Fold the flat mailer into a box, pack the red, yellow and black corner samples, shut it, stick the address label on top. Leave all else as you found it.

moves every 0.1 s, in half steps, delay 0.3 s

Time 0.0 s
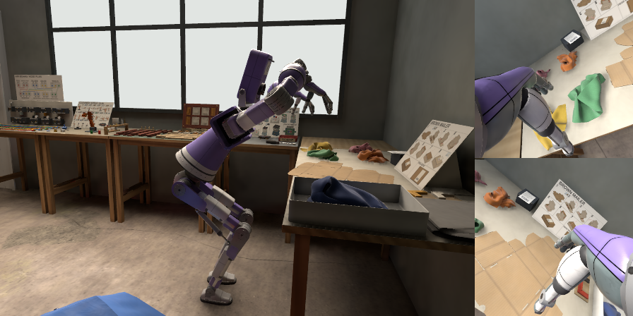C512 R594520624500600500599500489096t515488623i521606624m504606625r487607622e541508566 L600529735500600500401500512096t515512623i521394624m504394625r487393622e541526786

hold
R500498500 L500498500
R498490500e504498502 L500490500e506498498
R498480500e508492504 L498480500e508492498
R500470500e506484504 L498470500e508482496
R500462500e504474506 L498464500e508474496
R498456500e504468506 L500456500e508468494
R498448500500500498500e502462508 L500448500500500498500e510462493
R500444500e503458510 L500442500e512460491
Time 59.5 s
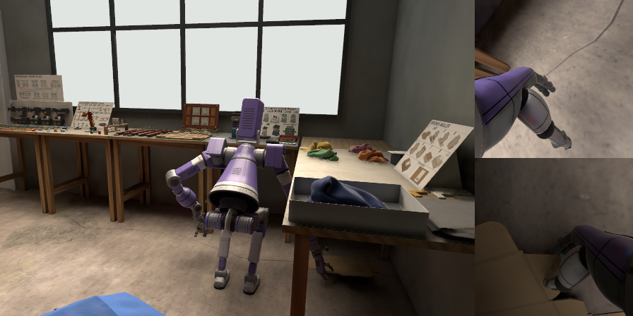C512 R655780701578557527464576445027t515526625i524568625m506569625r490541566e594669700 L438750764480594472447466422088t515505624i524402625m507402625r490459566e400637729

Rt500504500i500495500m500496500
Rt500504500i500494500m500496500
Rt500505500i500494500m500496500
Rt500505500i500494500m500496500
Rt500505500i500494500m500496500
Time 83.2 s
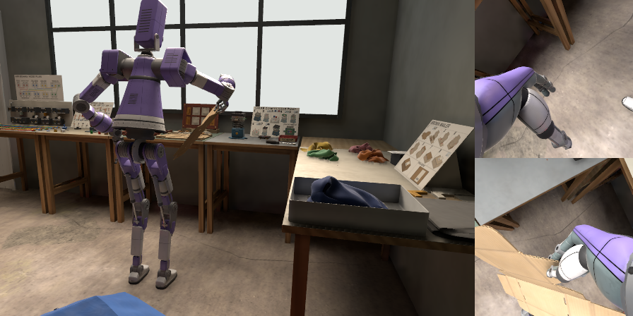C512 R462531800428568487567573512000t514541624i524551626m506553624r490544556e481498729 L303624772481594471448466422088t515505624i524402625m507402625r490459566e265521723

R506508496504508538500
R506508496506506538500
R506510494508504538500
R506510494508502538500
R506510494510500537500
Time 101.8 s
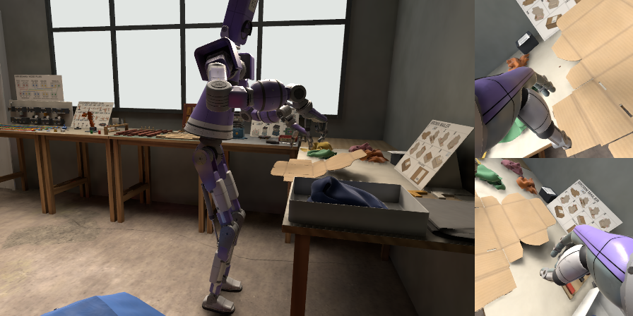C512 R580547564508600503592492538006t531549619i521586626m505554620r490538559e483505536 L590574684500600500402500521088t515505624i524402625m507402625r490459566e518530748

Ri502518493m500489487
Ri502516492m501490487
Ri501513492m500492487
Ri501512492m500495490
Ri501513490m500498492
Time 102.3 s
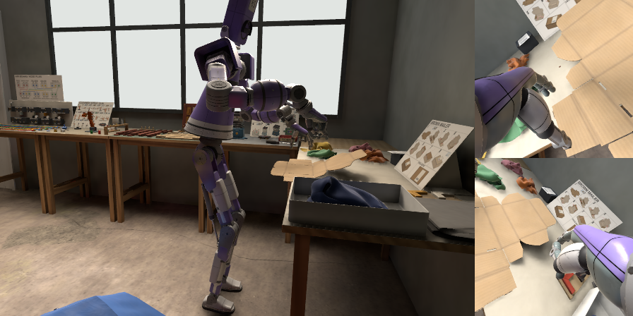C512 R580547564508600503592492538000t532578596i524617619m505532601r490538558e483505536 L590574684500600500402500521088t515505624i524402625m507402625r490459566e518530748

R500502500i501511490m500500494 L500502500
R498520500500500502500i501510491m500501495e502512498 L496518500500500502500e492520492
R496542500500500504500i501508491m500501495e504526494 L492540500500500504500e483546485
R496558502m500502495e503540490 L492556500e479566481
R500550500i500503496m500502495e501540488 L498550500e481570479
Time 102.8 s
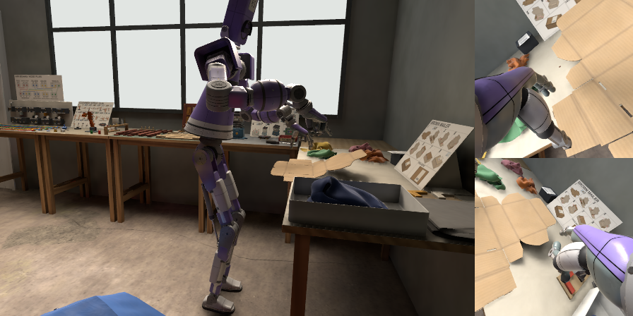C512 R580547564508600503592492538000t532578596i526637604m505527586r490538558e483505536 L590574684500600500402500521088t515505624i524402625m507402625r490459566e517531747

R502542500i501505494m500502495e501538488 L504542500e483568479
R502530498500500498500m500502495e501532486 L506532500e489564479
R504510500500500496500m500502495e501520488 L508514500500500496500e493554480
R504498500i499500500m500503496 L506500498500500496500e493532484
Ri500499501m500503496 L504494500e495510490
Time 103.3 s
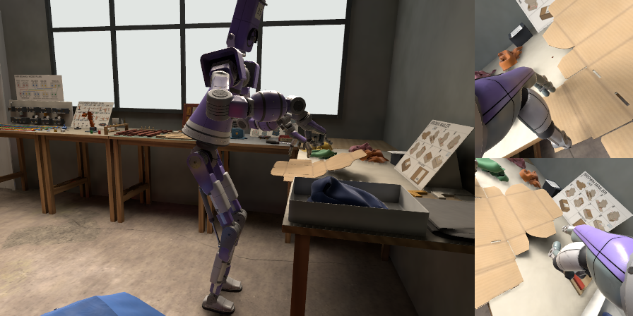C512 R579561565506600503592493538000t532578596i527644597m505530577r490538558e483515533 L589587684498600500402498521088t515505624i524402625m507402625r490459566e513548742

Ri500499501m500503496
Ri500498502m500503496
Ri500499501m500503496
R516504497502496498500m500503496 L500508498
R552510493504486494500m500504497 L502522494500502500500
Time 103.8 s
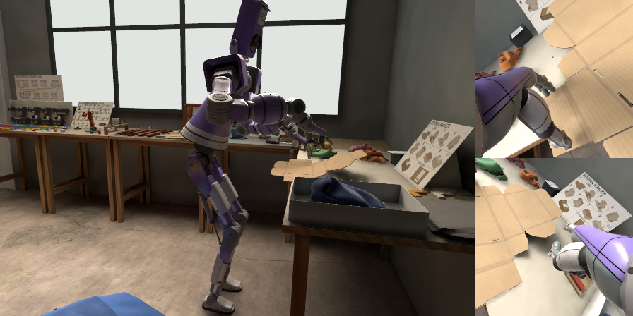C512 R580560564508600503592492538000t532578596i527645596m505534570r490538558e484516532 L590588684500600500402500521088t515505624i524402625m507402625r490459566e512552740

R584518489507478490500m500503497 L502530492502502500500
R598524490507474488500 L502530496
R594530493507474488500 L500524500
R592536495505476490500 Lm500497501
R590544497505478490500
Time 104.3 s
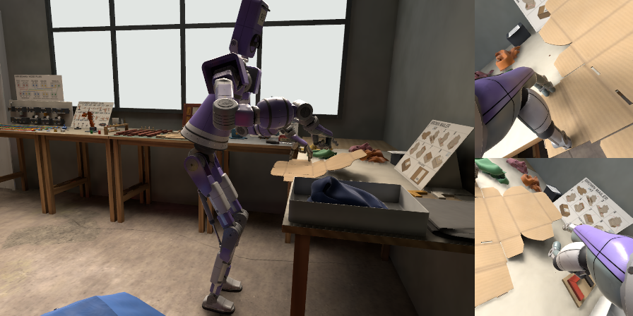C512 R592563563512599508587486548000t532578596i527644597m505540564r490538558e496525538 L591591683501600500402501522087t515505624i524402625m506404624r490459566e511553739

R586552501503482490500 Lt501498501m501495502
R578560505504486492500
R567568510502490494500 Lt501497501m501494502
R553572517 Lm501493501
R538572526 L496524500t501497500
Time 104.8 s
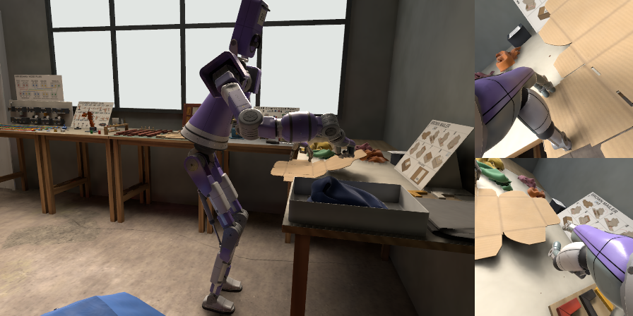C512 R615574563518597517574475563000t532578596i527644597m505540564r490538558e521532551 L591591683502600500402501522088t514506624i524402625m506405625r490459566e511553739

R528560536 Lm501492501
R529544548 Lt501496500m501491501
R535524554498500500500
R539512556 Lt502496501m501491501
R535504552 Lm501490501
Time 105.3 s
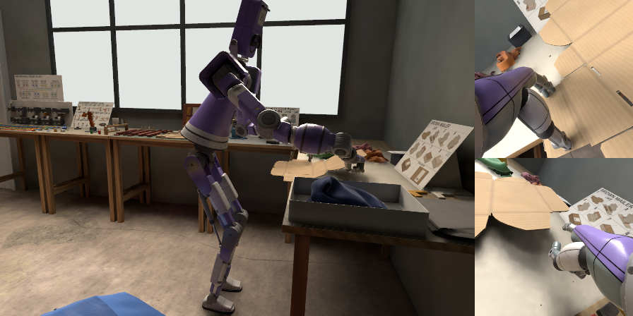C512 R625590570519596519571473565000t532578596i527644597m505540564r490538558e534533564 L591591683502600501402502522088t514506624i524402625m506404625r490459566e511553739

R524494541
R512490527 Lt502495501m501489501
R505494512
Lm501488501
hold
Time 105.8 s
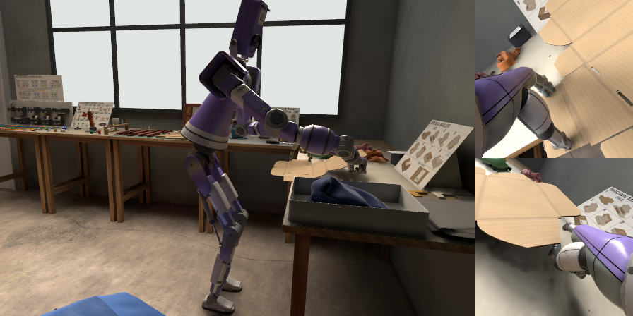C512 R633591582519596518571474565000t532578596i527644597m505540564r490538558e540532570 L591591683502600500402502522088t514506624i524402625m506404625r490459566e511553739

Lm501488500
Lt503495502
R504502500 Lm501487500
R506502502
R506502502 Lt502496501m501493500
Lt501492501i500504500m500502500r500500499
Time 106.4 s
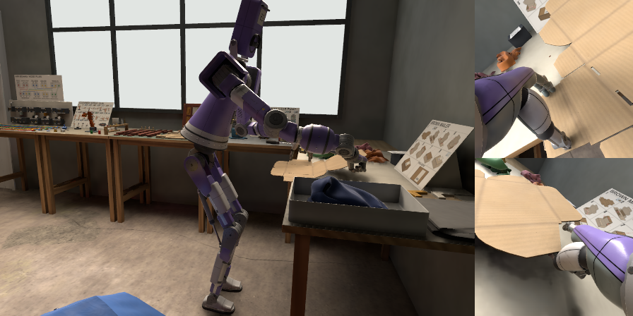C512 R633590583519596518571474565000t532578596i527644597m505540564r490538558e540532570 L591591683502600500402502522090t514505624i524402625m506399625r490459566e511553739

Lt501485502i500508501m500508500r500500497
Lt501478502i499510502m500511501
R500498500 Lt501482502i500505501m500509501r500500497
R490472501 Lt501486502i500503501m500507501r500500497
R476440503 Lt502488501i500502500m500505500
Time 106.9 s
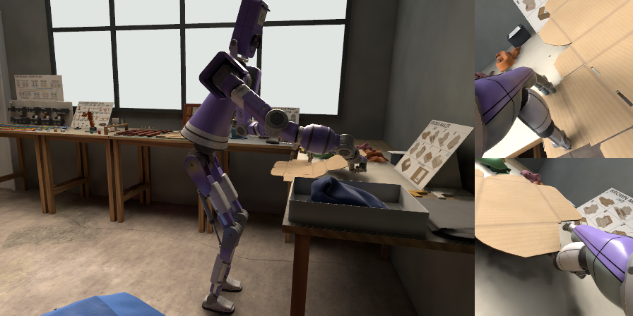C512 R633591583519596518571474565000t532578596i527644597m505540564r490538558e540532571 L591591683501600500402501522088t514506624i524405626m506399625r490459564e511553739

R466420506500496500500e448504441 Lt501489501i500501500m500504501r499500497
R462418506500490502500 Lt501491501
R460422504498482504500t500499498 Lt502493501i500499500m500503501r500499497
R458424500494474506500t499496500 Lt502495501m500502501
R454424499490468509500t499497500 Lt502496501i500498500r500499500
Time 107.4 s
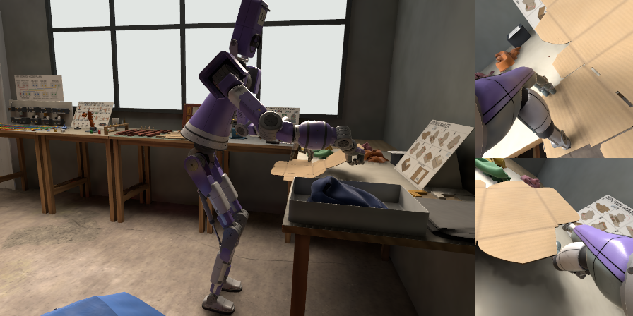C512 R628578584519597517570474567000t532578596i527644597m505540564r490538558e531533560 L591591683501600500402501522086t514504624i523406626m506401625r490459560e511553739

R452432501491464511500t500501499 Lm500501501r500500502
R448436505489464511500t501503499 Lt501497501r500500503
R440440507488464509500t501502500 Li500497499r500501503
R432448510486466507500t500501501i501499500 Lt501498500r500501503
R427456512486464507500 Lm500500501
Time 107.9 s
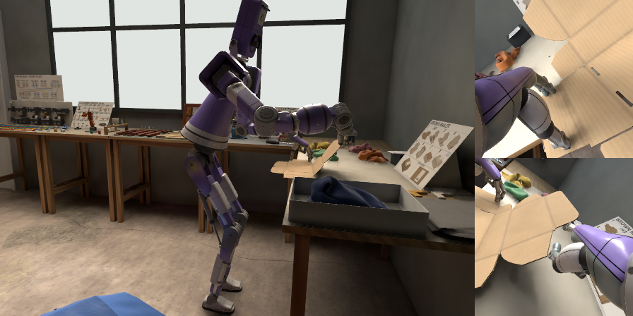C512 R616560584509599514553483583000t531577595i526644597m505540564r490538558e529526552 L591591683501600500402501522087t514505624i523405626m506401625r490458559e511553739

R427466516486464507500i502500499 Lr500500502
R431476516486466507500i502502498
R453486511490476505500i502501500
R480496505i502498503 Lr500500501
hold
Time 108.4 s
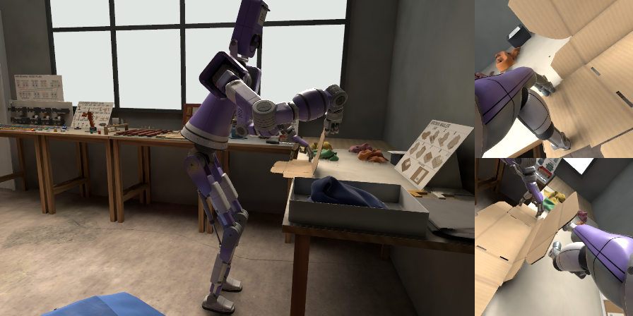C512 R597548587502600503526497597000t531578595i527643597m505540564r490538558e525521546 L591591683502600500402502522089t513506624i523403625m506402625r490459563e511553739

Ri501499501 Lt502498501
Ri500502498
Ri499503496
R502500502i498505495 Lr500500501
R502498504i499505494
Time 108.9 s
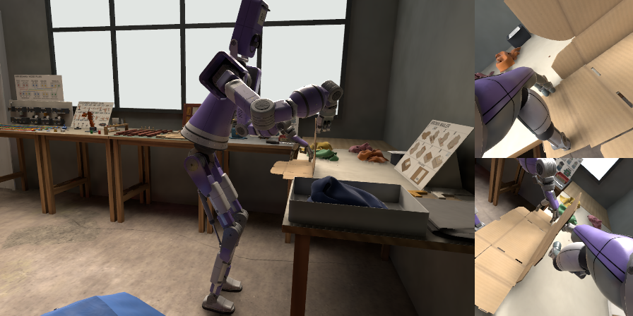C512 R593547587500600500519500598000t531578595i528641599m505540564r490538558e525521546 L591591683502600500402501522088t513506624i523403625m506402625r490459564e512553739

Ri501503496
Ri503500500
Ri504496504
Ri505493507
R482504505500496500500i504493507
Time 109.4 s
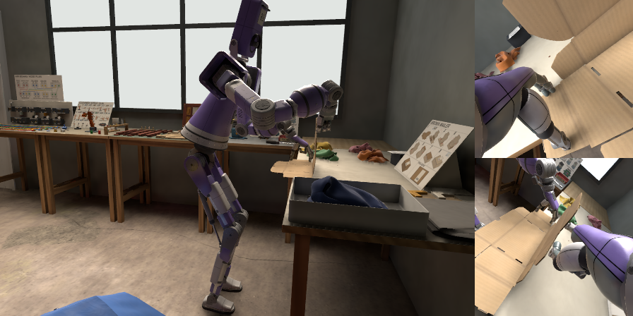C512 R593547588500600500519500598000t531578595i525647593m505540564r490538558e525521546 L591591683501600500402501522088t513506624i523403625m507402625r490459565e512553739

R443510515496488500500i502495505
R409520523492482502500i500500501e444504471
R399532528488478503500i497504497
R403546526488480503500i495506493
R409558523490488501500i495508489
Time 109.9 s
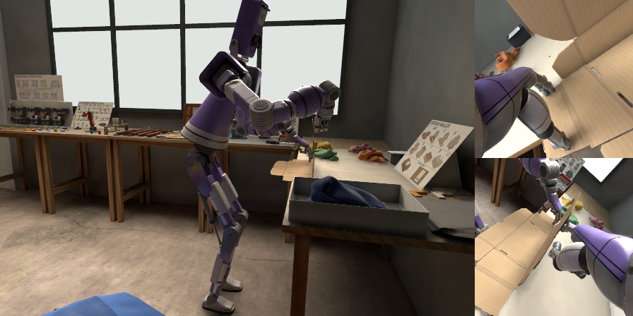C512 R585548590500600498514502599000t531578595i529638602m505540564r490538558e518522543 L591591683502600500402501522088t513506624i523403625m507402625r490459565e512553739

R413566521492498502500i498508489
R419570517492508502500i502505493
R435560514492512500500i507499502
R466532508i509491511
Ri510488514
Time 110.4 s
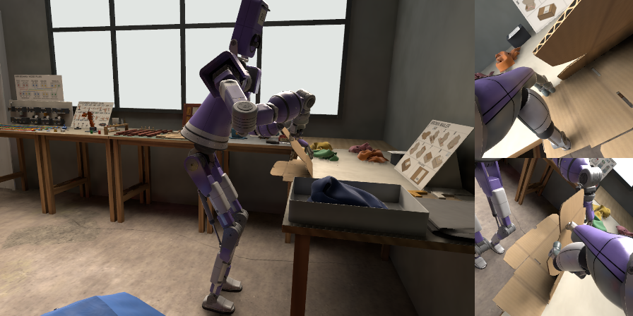C512 R561561595499599489504511599001t531578595i522649589m505540564r490538558e501524538 L591591683501600500402501522088t513506624i523403625m507402625r490459565e512553739

Ri508486514
R516488495502496502500i502486513
R546460491504490502500i495491508
R573438486506488500500i488501500
R585436485508492500500i488512488
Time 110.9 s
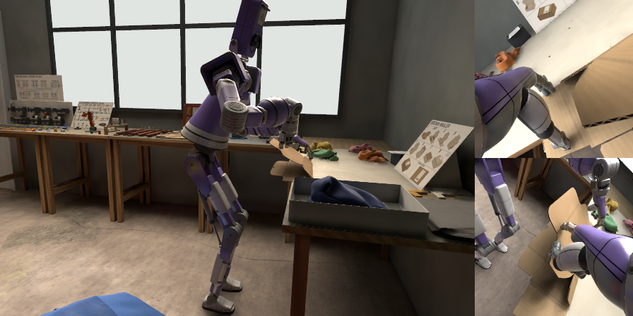C512 R554567597499599487509513599000t531578595i534638602m505540564r490538558e497523537 L591591683501600500402501522088t513506624i523403625m507402625r490459565e512553739

R589442481508500500500i488513485
R593448479508508500500i493512484
R597458476510518499500i503510485
R603472474512526497500i510503497
R600490470512530497500i509496507
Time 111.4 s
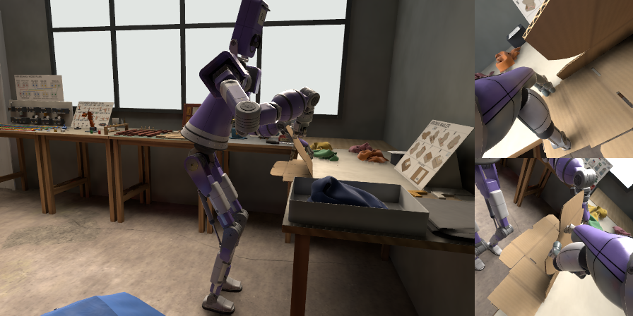C512 R573552592500600494504506600000t531578595i517645594m505540564r490538558e515522541 L591591683501600500402501522088t513506624i523403625m507402625r490459565e512553739

R592508471512532495500i505493511
R580518459512534495500i502494508
R563526438512532495500
R541528417510526495500
R520526401506520496500
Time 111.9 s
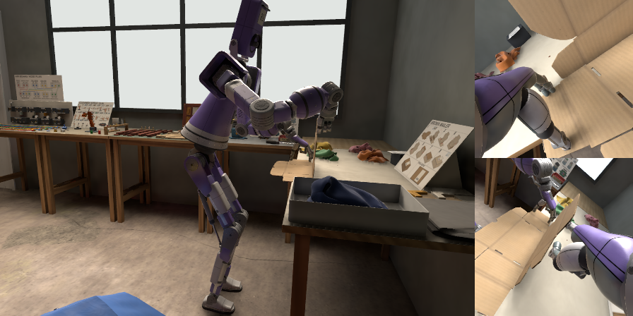C512 R597548586501600505527495596000t531578595i526646594m505540564r490538558e526522547 L591591683501600500402501522088t513506624i523403625m507402625r490459565e512553739

R507518411504512496500
R501510450
hold
hold
R502502502498502500500
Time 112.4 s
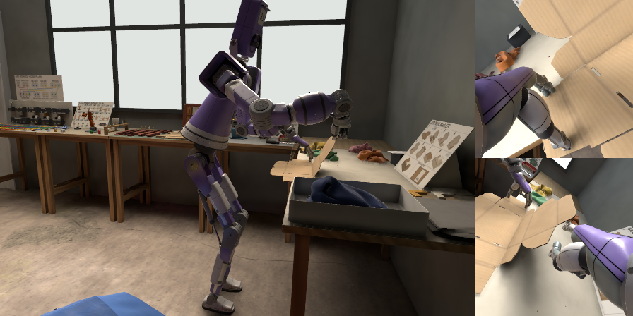C512 R604553566505599512543487589000t531578595i527644597m505540564r490538558e524521545 L591591682501600500402501522088t513505624i523403625m506402625r490459565e512553739

hold
hold
R502494500 L496518504
R504474500500500498500e502486508 L498500502500500502500e485490489
R504452500e505468520 L502476502500500500500e481476479
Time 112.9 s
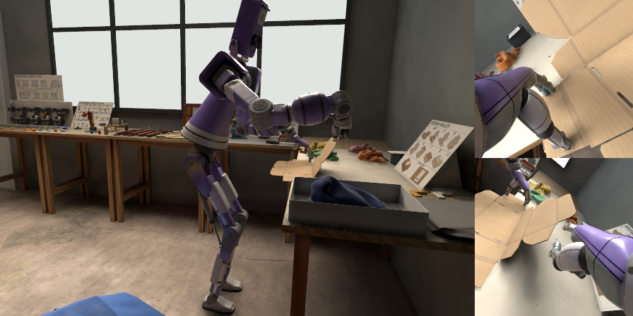C512 R604554565505599511544488589000t531578595i527644597m505540564r490538558e523521545 L591591683501600500402501522088t513506624i523403625m507402625r490459565e512553739

R502438502500500496500e506454528 L506454502498498498500e483462477
R500444502e506450532 L502444500t500501500i500499500r500501501e485458479
R500500500e498490506 L500500500500500500500e496490498
Re497520488 Lr500500501e506516508
hold
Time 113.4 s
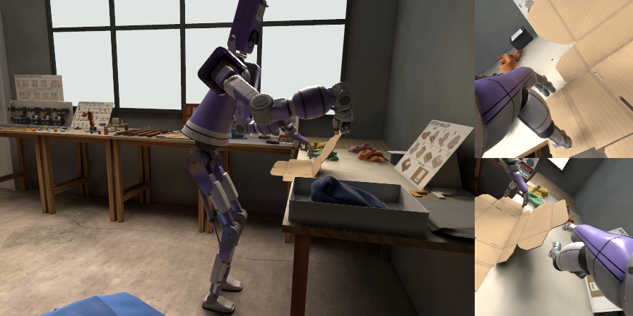C512 R605543565508599511544487589000t531578595i527644597m505540564r490538558e524513550 L592584683502600500402502522087t515504625i523403625m506402626r490459565e509547735

hold
hold
hold
R500492500500500500500 L502492500e496498494
R500470500500500498500e503484516 L504472498500500498500e491488484
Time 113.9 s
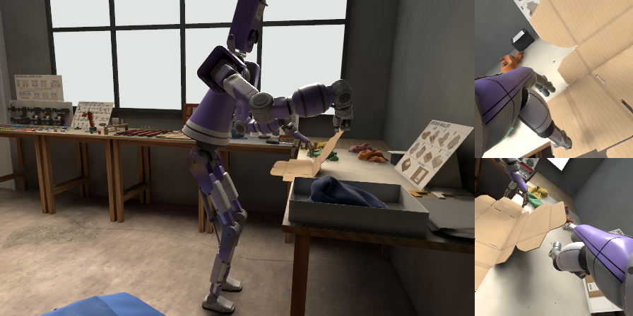C512 R605544565508599511544487589000t531578595i527644597m505540564r490538558e524515548 L592585683502600500402502522088t515505625i523402625m506402626r490460566e509549736

R502450500500500496500e506466528 L506456498500500496500e489474479
R500456500e506456534 L502456500e487466479
R500476500500500502500e506460532 L496474502500500502500e485472481
R498504502500500506500e508484528 L492498502500500504500e485488483
R498516502e505502516 L492510500500500504500
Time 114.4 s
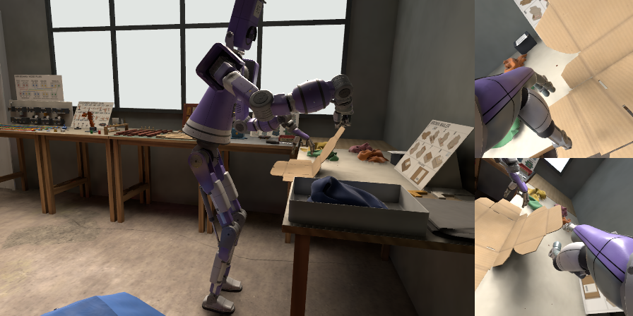C512 R606536565510599511544486589000t531578595i527644597m505540564r490538558e525509552 L593579682504600499403504522088t515505625i523402625m506402626r490460566e508545732

R498512500
hold
hold
R487512479488490505500 L497502488504516500500t500502500i500498500m500498500
R473528457477482511500 L495504476506530498500
